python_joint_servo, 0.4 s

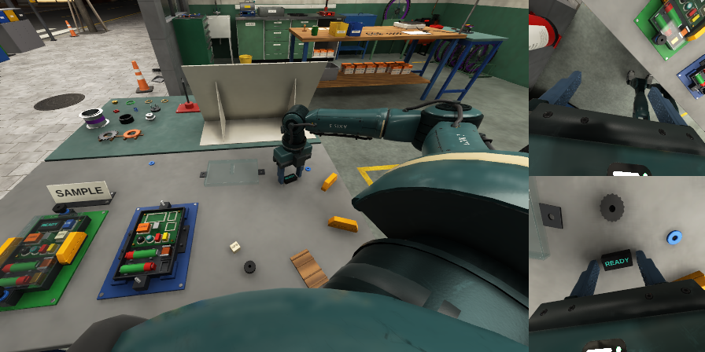R joints 68 72 -80 100 -98 81 37, 424 -401 19, -1 0 -100, -16 -99 1, 61. L joints -24 119 26 97 116 -86 19, 421 416 237, 0 0 -100, 0 -100 0, 110. Torso joints 397. Base. Head -37 44. Camera 95 -49 478, 58 -43 -69, -60 -80 0
right.servo_j([1.186, 1.265, -1.403, 1.740, -1.717, 1.406, 0.637])
right.gripper.move(0.061)
left.servo_j([-0.421, 2.082, 0.450, 1.695, 2.028, -1.494, 0.326])
left.gripper.move(0.110)
torso.move(0.397)
base.move(0.000, 0.000, 0.000)
head.move(-0.640, 0.768)

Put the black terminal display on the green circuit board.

right.servo_j([1.186, 1.266, -1.401, 1.740, -1.715, 1.405, 0.636])
right.gripper.move(0.007)
